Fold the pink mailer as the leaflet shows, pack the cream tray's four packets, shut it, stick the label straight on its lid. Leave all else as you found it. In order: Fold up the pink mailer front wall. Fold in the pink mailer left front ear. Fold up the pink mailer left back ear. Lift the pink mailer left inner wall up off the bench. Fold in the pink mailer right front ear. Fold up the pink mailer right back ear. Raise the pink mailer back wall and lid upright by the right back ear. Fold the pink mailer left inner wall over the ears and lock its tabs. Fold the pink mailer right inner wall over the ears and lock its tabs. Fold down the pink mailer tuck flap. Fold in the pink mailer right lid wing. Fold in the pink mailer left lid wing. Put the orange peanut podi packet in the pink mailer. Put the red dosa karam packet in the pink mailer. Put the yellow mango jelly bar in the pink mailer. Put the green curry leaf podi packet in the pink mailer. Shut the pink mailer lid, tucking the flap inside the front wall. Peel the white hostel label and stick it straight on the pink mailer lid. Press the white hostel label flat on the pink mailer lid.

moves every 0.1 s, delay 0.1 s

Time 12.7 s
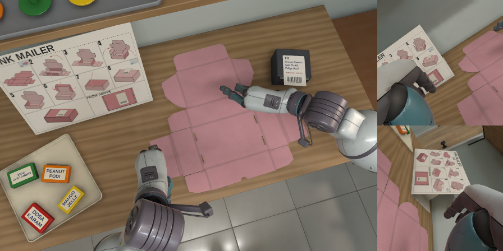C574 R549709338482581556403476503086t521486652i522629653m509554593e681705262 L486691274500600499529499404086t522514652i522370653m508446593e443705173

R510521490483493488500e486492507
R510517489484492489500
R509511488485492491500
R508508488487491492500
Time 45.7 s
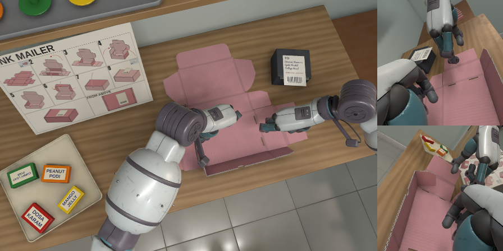C574 R576720312490599505401490505036t523520641i523597642m509554593e698703255 L529717311500600499420500440036t523480640i523404641m508446593e455684201

R515504477503529512500 L508554501500493501500e502522496
R514507476503529512500 L502556500e502525494
R510519480502526511500 L500550500e502523494
R504536487502521509500 L499540500e502519495
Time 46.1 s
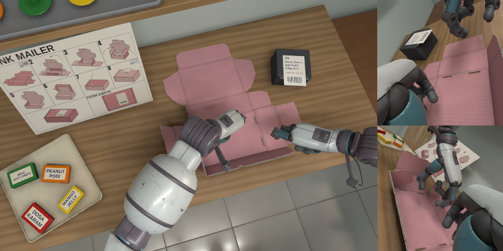C574 R582722302478596516415474545036t523520640i523597642m509554593e718706240 L535738312498600498429498430036t523480640i523404641m508446593e457691201

R498548497501513505500 L500530500e501514495
R493548508 L500521500e501509497
R494535512500502500500 L499514501
R497517507 L499515500
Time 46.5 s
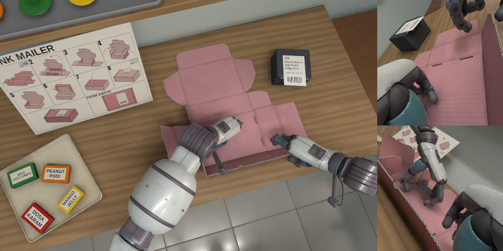C574 R582738300474594522428466561036t523520640i523597642m509554593e721716232 L536750312499600499429498430035t523481640i523405641m508446593e458697199

L499516500
R499502502 L499516500i499499502
Lt499500501
hold
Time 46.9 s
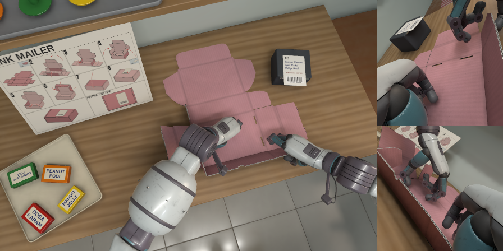C574 R581742301474594522429466561036t523520640i523597642m509554593e720719232 L535750312499600500429499430035t523480639i523404640m508446593e458697199

hold
Li499498503
hold
R499503504 Lt499499501
hold
Li499497503
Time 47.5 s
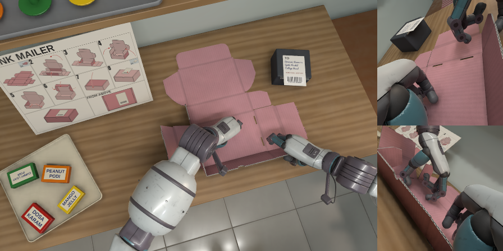C574 R581742302474594522429466561036t523520640i523597642m509554593e719719232 L536750312499600500429499430036t523481640i523405641m508446593e458698199

R499502503
Lt499498501i499496503
Li499496502
R498499507500493500500
R495494516500484500500 L498515500i499495502
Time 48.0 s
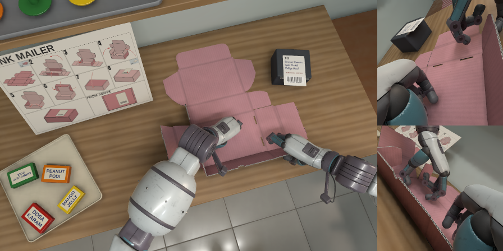C574 R581742302474594522428466561036t523520640i523597642m509554593e719719232 L536750312499600500429500430035t523481640i523405641m508446593e458698199

R491491523499478500500
R485491524499474500500e482483525
R480491521499472500500t500500499e472493526
R473492515499469500500 Li499495502
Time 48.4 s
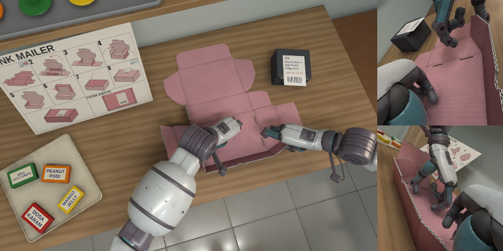C574 R576738310469594513412466534036t523519641i523597642m509554593e716711240 L536750312499600500429500430035t523480640i523404641m508446593e458698199

R468493507499468500500 Lt500499500
R466495498499469498500 L499515501
R466498491499471496500t499501500
R468502485500473493500
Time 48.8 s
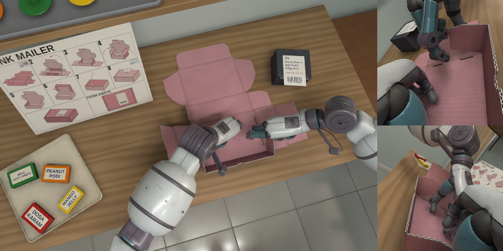C574 R564735310468595498405468493036t523519640i523597642m509554593e698713251 L536750312499600500429500430035t523480640i523404641m508446593e458698199

R472506481501476491500 Li499494503
R477510479502481490500t500501500e465491516
R482512478502485492500e475493511
R488513480501488495500t500501500
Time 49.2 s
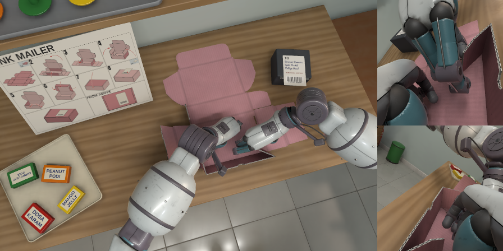C574 R554738301481598493409480463036t522520640i523597642m509554593e679711260 L535750312500600500429500430035t523480640i523404641m508446593e458698199

R493511484500491498500
R496507493500495500500t501501500 L499514501498500501500
R501501504499501501500
R507493518498508504500 Lt499499501i499493503
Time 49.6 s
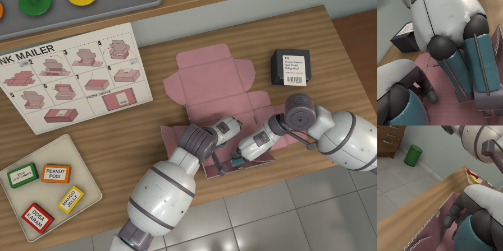C574 R551740295485599492413483453035t522520640i523597642m509554593e675711261 L535750312500600500428500430035t523480640i523404641m508446593e457698199

R519486530497513506500t501500500
R536485534496514508500 Lt498499501
R546490535497513508500t500499500e539500486
R546499539498509507500e531499488
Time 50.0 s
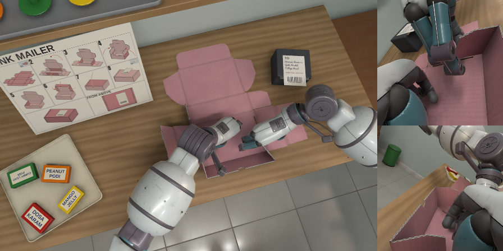C574 R561734306475596492409473470035t523521640i523597642m509554593e683711258 L535750312500600500429500430035t523480640i523404642m508446593e457698199

R539505543498507505500e517499494 Lt498499500
R527507549498510503500e505499499 L499515501t497499500i498492502
R515505554499515502500e497497503
R504501556501518501500e491494506
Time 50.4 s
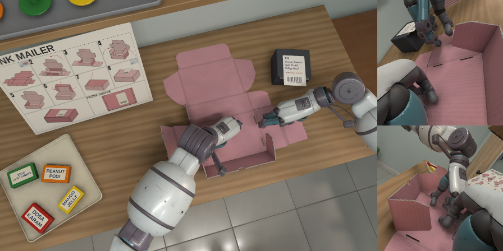C574 R576735325466594493407466484035t523520640i523597642m509554593e691711255 L536750312500600500429500430034t522480640i523404642m508446593e457698199

R498504555501519499500e488494507
R495511549501518499500e486497507
R495519538501515499500
R497523523501509500500 Li498492502
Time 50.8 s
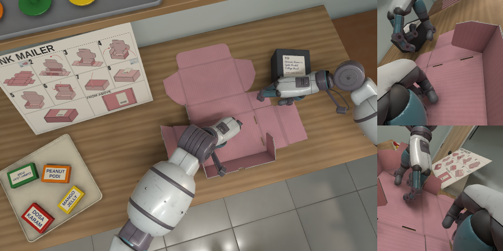C574 R576737346466594502406466508035t523520640i523597642m509554593e686709258 L535750312500600500429500430034t521479640i523404641m508446593e457698199

R497523509 Li498491502
R496519503501501500500
R496513501 Lt499500501
hold
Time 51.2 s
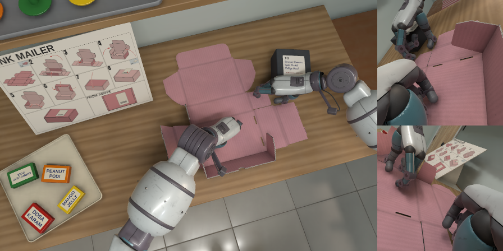C574 R575744350466594504407465513035t523520640i523597642m509554593e683712258 L535750312500600500429500430034t521479639i523404641m508446593e457698199

Lt499501501
hold
Rt501498501
R496506502 Lt498502501
R489505501
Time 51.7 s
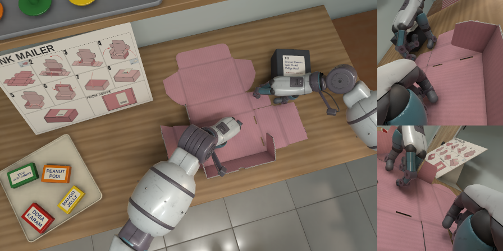C574 R575744349466594505407466513035t522521639i523597642m509554593e684712258 L535750312500600500429500430034t521479640i523404641m508446593e457698199

R485504499
R487505499 Li498491503
R491505500t502499501
hold
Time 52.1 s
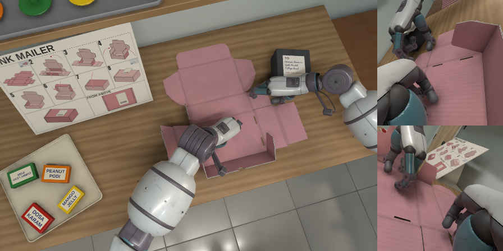C574 R572744349467594505407466513037t522518640i523597642m509554593e682712258 L536750312500600500429500430034t521479640i523404641m508446593e457698199

R493503500
R493498500t503502500
R492491500500498500500 Lt498502500
R489484500499493499500t503504499e488486510 Li498490503
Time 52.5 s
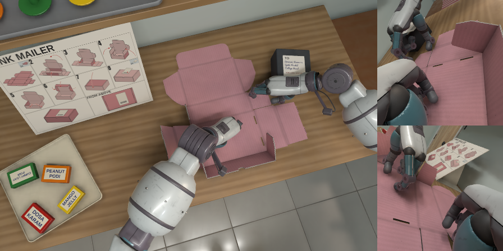C574 R572742349467594505407467512039t522516642i523597642m509554593e681712259 L536750312500600500429500430034t521480640i523404641m508446593e457698199

R484481499499489495500t503505498
R477482497499487490500t503506498 Li498489503
R471484496500487485500t502507497
R466487494500487482500t501507497
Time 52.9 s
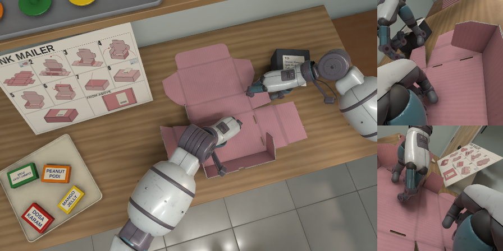C574 R567734348477597500403477497039t524517641i523597642m509554593e673704264 L535750312500600501429500430035t520481639i523404641m508446593e457698199

R462492493501487481500 Lt500500501i498489503
R460501492503487481500t498505498 Li498489503
R462506492504489483500t497502500 Lt501500500i498489503
R464511493503494485500t497500500e452482503
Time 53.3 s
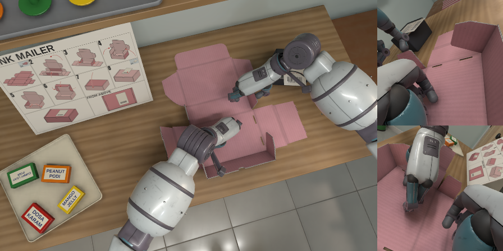C574 R553730344504600501402504478032t525523638i523597642m509554593e651690271 L535750312500600501429501430035t520479640i523403641m508446593e457698199

R468515494502498490500t498499501e463490500
R474518495501500498500t499498501e479502499
R482521497499500505500t499498501 Lt501501501
R490521500497500511500t499499501
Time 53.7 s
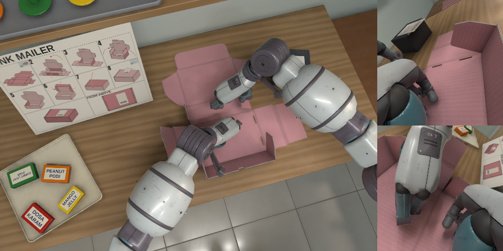C574 R541736341514599504404514476034t523522639i523597642m509554593e636687272 L535750312501600501428501430035t520480639i523403641m508446593e457698198

R495520501496500513500t499499501 Lt502501501
R500517502497500513500t499499500
R501513502497500511500t500499500
R501508502
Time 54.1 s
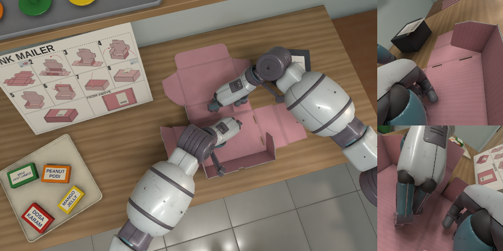C574 R539743341497600499403496475035t522521640i523597642m509554593e638695270 L535750312500600501428501430035t520480639i523403641m508446593e457698199

R501501503t501499500 Lt502501500
R503490503501500498500t501499500
R513484508501500496500t502502495i501497495 Lt503501500
R531485519501500495500t502506494i502494493
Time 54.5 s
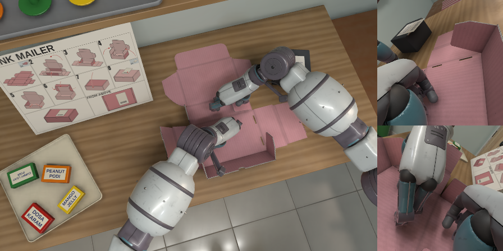C574 R540740341495600499403495475035t523520640i523597642m509554593e640697270 L535750312501600501428501430035t521480639i523404641m508446593e457698199

R543491527500500496500e511483504 Lt502500501
R540497526i501496498e509486504
R529501520i500496500
R517503511t500501499i500495500
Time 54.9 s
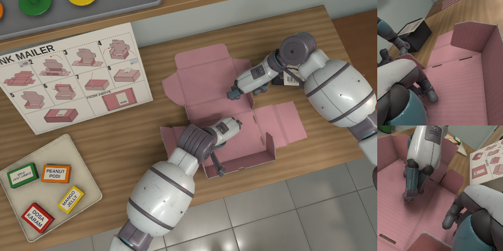C574 R556736350499600500403499475026t524526634i525590635m509554593e645690271 L535750312500600501428501430035t522480639i523403641m508446593e457698198

R509503506500500499500t500502500i501495500
Rt500504500i501495500
Rt500505500i501495500
Ri500495500
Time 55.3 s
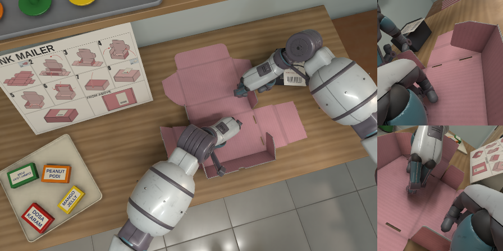C574 R560736352500600500403500475020t524528634i526584635m509554593e646690271 L535750312500600501428501430035t522480639i523403641m508446593e457698199

Rt500503500i500495500
Rt500503500i500495500
Rt500503500i501495500 Lt501500500
Rt500504500i501495500
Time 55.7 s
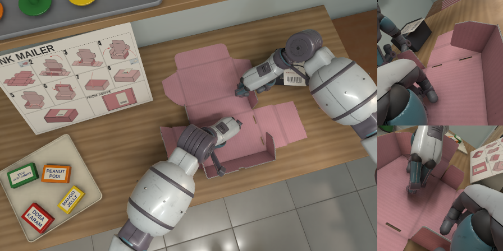C574 R560736352500600500403500475013t524533634i526578635m509554593e646690271 L535750312500600501428501430035t522480639i523403641m508446593e457698199

Rt500504500i501495500
Rt500504500i501495500
Rt500504500i500495500
Rt500504500i500495500
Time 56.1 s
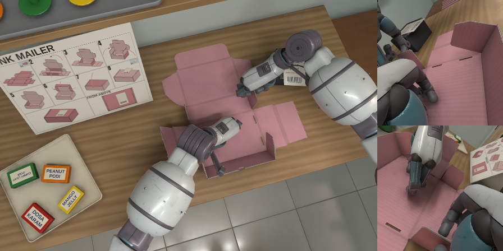C574 R560736351500600500403500475005t524538634i527571635m509554593e646690271 L535750312500600501428501430035t522480639i523403641m508446593e457698199

Rt500505500i500495500
Rt500505500i501496500 Li498490503
Rt500505500
Rt500505499
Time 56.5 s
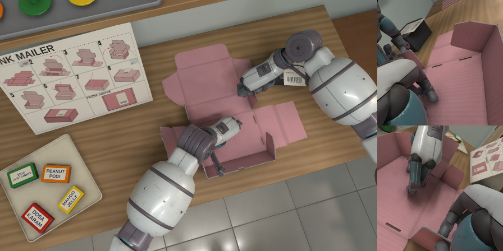C574 R560736352500600500403500475000t524543634i528566636m509554593e646690271 L535750312500600501428501430035t522480639i523403641m508446593e457698199

Rt500501499i500499499 Lt500500501
Rt501505496i501494496m500500498
Rt501510494i502489493m500499496
R501503502t501513493i502487492
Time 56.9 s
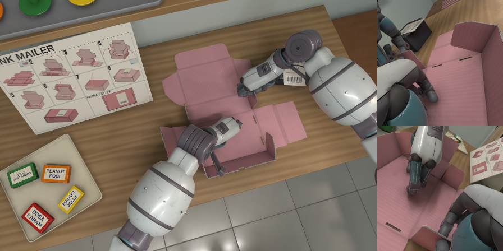C574 R560736351500600500403500475000t524545633i528565635m509554592e646690271 L535750312500600501428501430035t522480639i523403641m508446593e457698199

R501503502m500500496
Rt501512494i501487493m500500496
Rm500500496
Rm500500496
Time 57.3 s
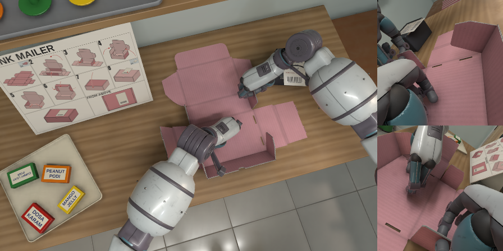C574 R560736351500600500403500475000t525546633i530565635m509554587e646690271 L535750312500600501428501430035t522480640i523403641m508446593e457698199

hold
R500501500501499500500t502512494m500500496 Lt499500500
R500497497503499501500
R502495493505499501500i502487492m500501497
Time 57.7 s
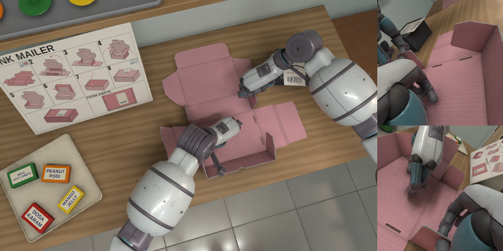C574 R559736351499600501403500474000t524546633i529565635m509554582e647690271 L535750312500600501428501430035t522480639i523403641m508446593e457698199

R504493489506499501500
R505493485507500502500
R506494482507500502500i503487491m500501498
R506496480507500502500
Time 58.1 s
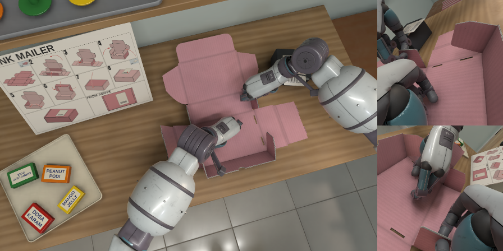C574 R561733346497599511403500474000t524546633i528565636m509555580e659693270 L536750312501600501428501430035t521479639i523403641m508446593e457698199

R506499479507500502500e536506492
R506502479507500503500
R506505479507500503500 Lt501501501
R506508480507499502500
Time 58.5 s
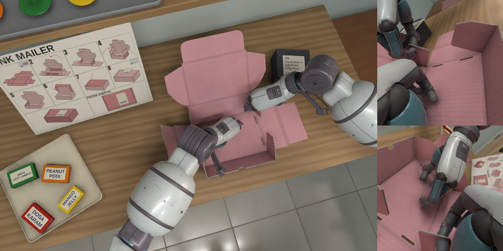C574 R563732337494597523403500474000t524546633i528565636m509556578e673697266 L536750312501600501428501430035t521479639i523403641m508446593e457698199

R505510482507499502500
R504512485506500502500
R504513487505500502500 Li499491503
R503513490504500501500 Lt501502501
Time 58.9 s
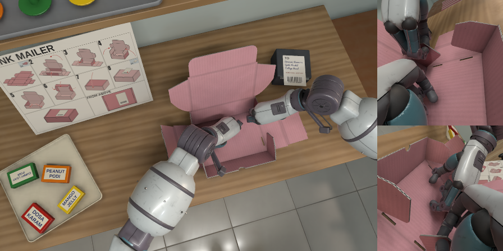C574 R565735330491594533403500474000t524546633i528565636m509556578e684701262 L536750312501600501428501430035t521479639i523403642m508446593e457698199

R502512493503500501500
R501512496
R501513499 L499513500i498492503
R500515501e501501499 L499494500
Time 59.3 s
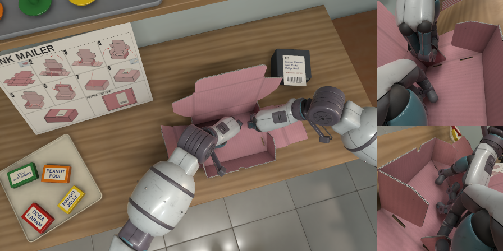C574 R566738327490592537403499474000t525546632i528565635m509556578e689703259 L536750312500600501428501430035t521479639i523403642m508446593e457698199

R500518503 L499470501
R500515503 L500449502502495499500t501501500i500499500
R501510501500500499500 L500441501506489497500t501500500i501507498e486477492
L499450500510483494500i501508497e482484484
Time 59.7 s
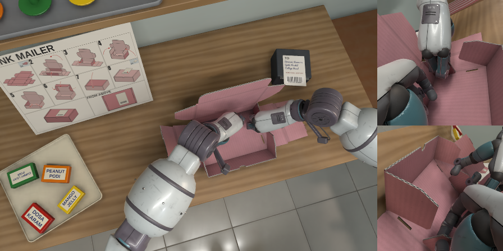C574 R566740328489592537403499474000t525546632i528564634m509556578e689703259 L536735312501600502432503427040t522481640i522396644m508446593e456693199

L500460502513480492500
L500469502514478490500
L500472504514478490500
L497483515510485494500
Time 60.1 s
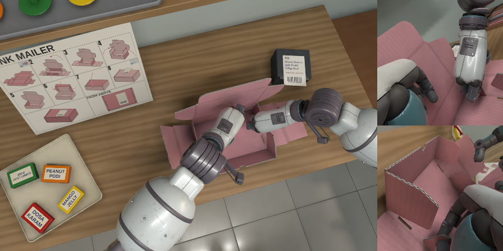C574 R566741327490592537403500474000t525546632i528564634m509556578e689704259 L536718313509597522458524412036t523481640i523403642m508446593e449690192

L493493529
L491503535501499499500e511498516
L492506531
L494506521
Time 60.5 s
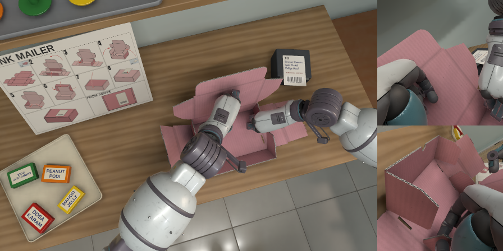C574 R566741327490592537403500474000t525546632i528564634m509556578e689704259 L533714324511595529467531411036t523481640i523404641m508446593e451691194

L496504510500500501500i500499500
L493502488494503504500
L487500465486508507500
L484498451481511508500
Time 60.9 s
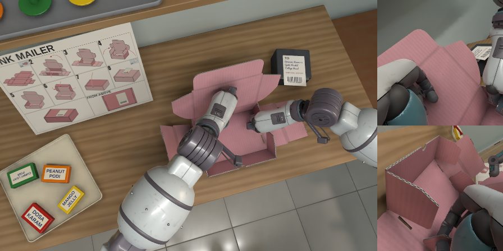C574 R566741327490592537403500474000t525546632i528564634m509556578e689704259 L531715323508597524463525410036t523480640i523404641m508446593e452690196

L484498449480511508500
L491499464485508506500e493481495
L496500486
hold
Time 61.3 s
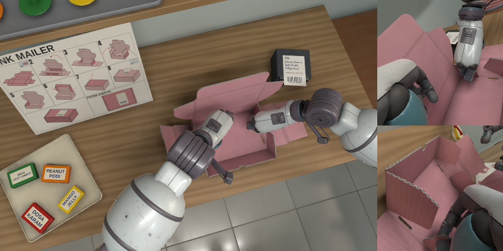C574 R566741327490592537403500474000t525546632i528564634m509556578e689704259 L525714305500600502450502413036t523481640i523403641m508446593e447682191

hold
L500501501
L500501501499500500500
Li500499501
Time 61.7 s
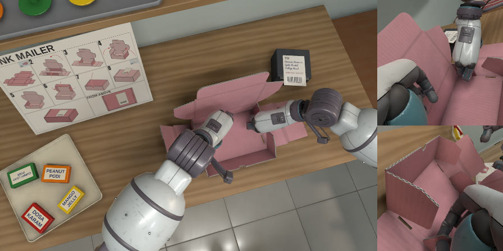C574 R566741327490592537403500474000t525546632i528564634m509556578e689704259 L525714305500600501450501413036t523481640i523403641m508446593e447681191

Lt501505505i499493507
Lt503515511i498482512
Lt499524512i498476510
Lt496524507i500476504
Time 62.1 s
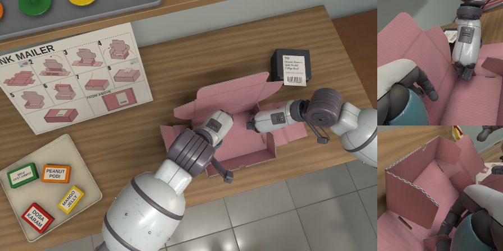C574 R566741327490592537403500474000t525546632i528564634m509556578e689704259 L525714305500600500450500413053t525491649i521389652m508446593e447681191

Lt500518501
Lt500508499
Lt500504499
hold
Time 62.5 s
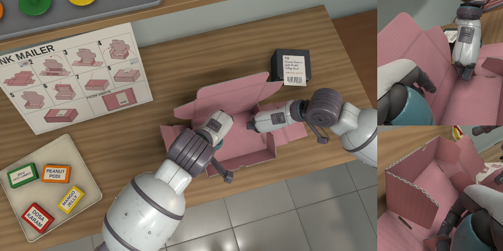C574 R566741327490592537403500474000t525546632i528564634m509556578e689704259 L525714305500600500450500413085t522514652i522370653m508446593e447681191

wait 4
R500511501 L478501485502490492500t500497501i500510502
R500512501 L456500469503481484500t499494501i499512502
L443499460504476480500t499491501e461512418
L445499461505476479500t500490500i500506500e468505418
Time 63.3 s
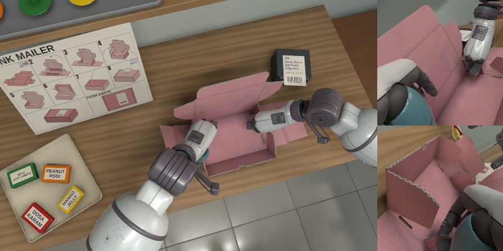C574 R566741328490592537403500474000t524546632i528564634m509556578e689704259 L514714297514599504467509406076t522509653i521381654m508446593e440683179

L448501462504476479500t500495500e474500417
L450505463504477480500t500496500e481497420
L455520468503481483500t500497500e488498430
L463536475502486487500e494499446
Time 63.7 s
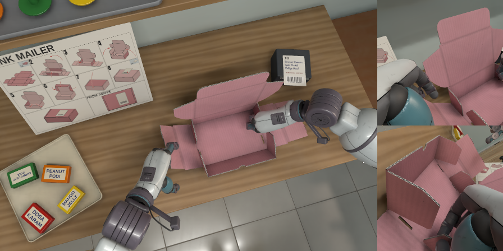C574 R566741327490592537403499474000t524546632i528564634m509556578e689704259 L493714281537591520505519402066t521501653i522385654m508446593e428684144

L477545487501492493500t500499500
L491543497
L511530505
L526516509501499500500
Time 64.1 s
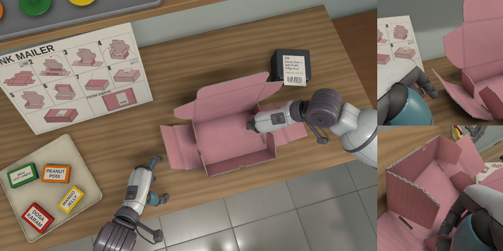C574 R566741327490592537403500474000t524545632i528564634m509556578e689704259 L485731276543587525517520403064t522499653i522385654m508446593e426686129

L530504507505495502500
L525498504510491504500e506525501
L523495501513490505500e508531497
L526496501514489506500e511537502
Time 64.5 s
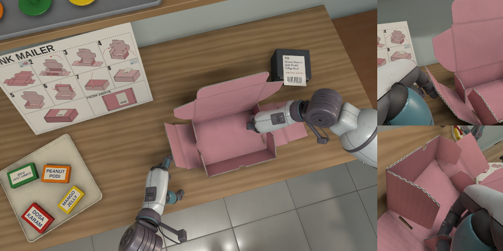C574 R566741327490592537403500474000t524545632i528564634m509556578e689704259 L497732278538585537524530408064t521500653i522385654m508446593e428693132

L531495503515488507500e514542509
L534496505513488506500
L535496506509489505500i500500501
L533499507505491504500
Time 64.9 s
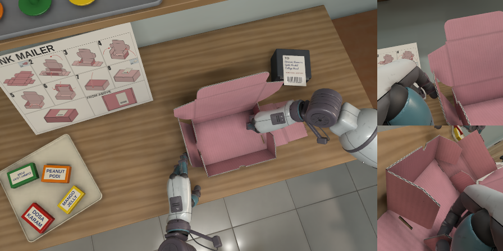C574 R566741327490592537403500474000t524545632i528564634m509556578e689704259 L509729280523578558535549420064t521500653i521384654m508446593e434710135

L529500508502494503500
L519502506
L507502504i500502500e503502509
hold
